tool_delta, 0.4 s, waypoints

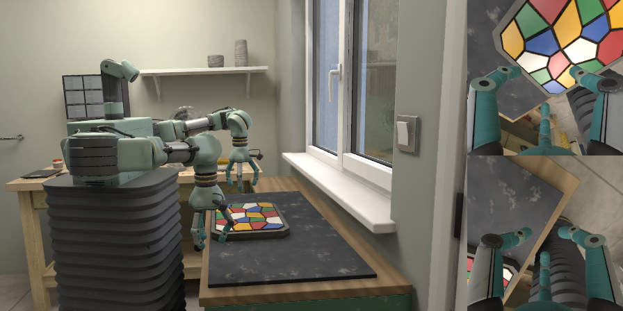R -78 360 849, 0 100 0, -100 0 -1, 50, tips 0 -33 146, 29 16 146, -29 16 146. L 20 318 1268, 1 100 0, -12 0 -99, 88, tips 0 52 147, 44 -26 147, -45 -26 147. Base. Camera 456, -1 16 99, 100 4 0

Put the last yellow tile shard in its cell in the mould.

R499500500500500500499t500500500i500500500m500500500 L493415500501500500501t500500500i500500500m500499500 B500500500
